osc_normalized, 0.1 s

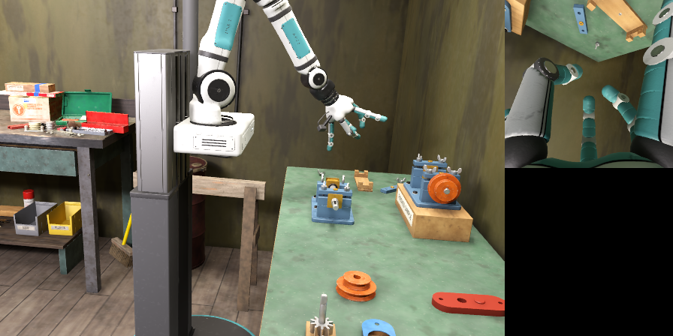R 522 215 216, 64 29 -71, 6 90 43, 38, tips 0 -27 147, 106 -35 135, 16 22 147, -16 22 147, -112 -36 130. Base. Camera 344 -1421 528, -10 96 -28, 99 12 4

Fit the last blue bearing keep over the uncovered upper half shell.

[-0.003, 0.002, 0.001, 0.000, 0.000, 0.000, 0.52, 0.000, 0.000, 0.000, 0.000, 0.000, 0.000, 0.000, 0.000, 0.000, 0.000, 0.000, 0.000, 0.000, 0.000, 0.000, 0.014, 0.082, -0.001]
